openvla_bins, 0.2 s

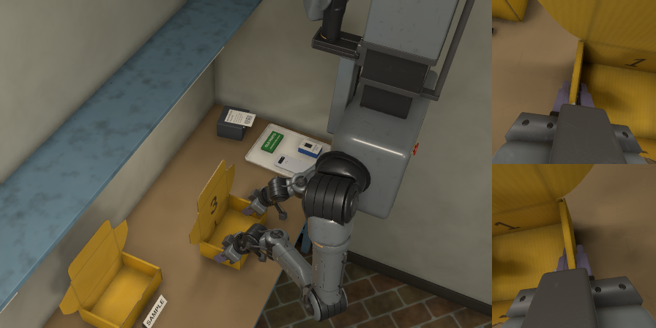R 5 168 1974, -51 39 76, 41 -67 62, 13. L -87 311 1829, -57 39 72, 41 -63 66, 20. Base. Camera 1603, 2 -67 -74

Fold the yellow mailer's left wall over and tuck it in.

128 128 128 128 128 128 10 127 130 127 128 128 128 0 128 128 128
